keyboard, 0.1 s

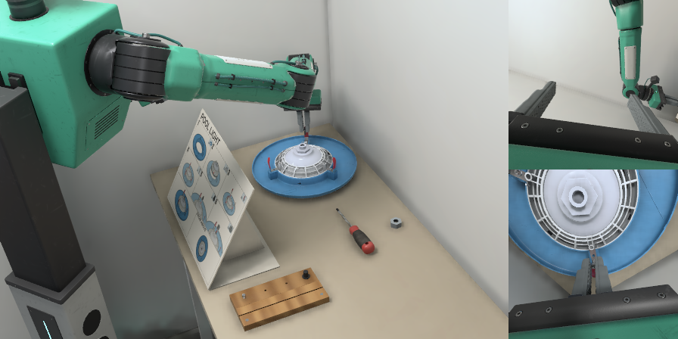R 38 1110 1766, 0 100 -1, -99 1 14, 7. L -298 796 1609, 95 -27 14, 27 96 2, 110. Base. Camera 1202, -6 58 81, 99 10 0

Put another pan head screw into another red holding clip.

R> f7 x7
